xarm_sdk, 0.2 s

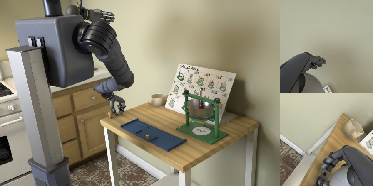R 490 133 20, 0 0 -100, 98 -20 0, 20, tips 15 30 125, 23 65 126, 6 65 126, -10 40 66, -21 39 59. L 515 116 610, 59 -79 -19, -77 -62 16, 96, tips 15 12 123, 21 -106 124, 4 -106 125, -13 -107 122, -28 -104 102. Base. Camera -670 -989 693, 74 59 -33, 60 -80 -8
right.set_servo_cartesian([490.0, 132.5, 19.9, -180.0, 0.0, 78.2])
right.set_gripper_position(177)
right.move_thumb(14.7, 29.9, 124.6)
right.move_index(23.4, 64.7, 125.8)
right.move_middle(6.0, 65.0, 125.7)
right.move_ring(-9.7, 40.0, 65.9)
right.move_little(-21.2, 39.4, 59.4)
left.set_servo_cartesian([515.2, 115.6, 610.4, 139.8, -75.8, -12.1])
left.set_gripper_position(850)
left.move_thumb(15.0, 12.0, 123.1)
left.move_index(21.1, -105.7, 124.2)
left.move_middle(4.0, -106.2, 125.3)
left.move_ring(-12.6, -106.9, 121.5)
left.move_little(-28.2, -104.4, 102.2)
base.move(0.0, 0.0, 0.0)

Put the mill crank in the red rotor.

right.set_servo_cartesian([490.3, 132.1, 18.3, -180.0, 0.1, 78.2])
right.set_gripper_position(15)
right.move_thumb(17.8, 55.6, 114.9)
right.move_index(21.5, 49.1, 120.7)
right.move_middle(5.6, 49.3, 119.6)
right.move_ring(-9.7, 40.0, 62.9)
right.move_little(-21.2, 39.4, 57.3)
left.set_servo_cartesian([516.2, 115.7, 610.0, 139.7, -75.8, -12.0])
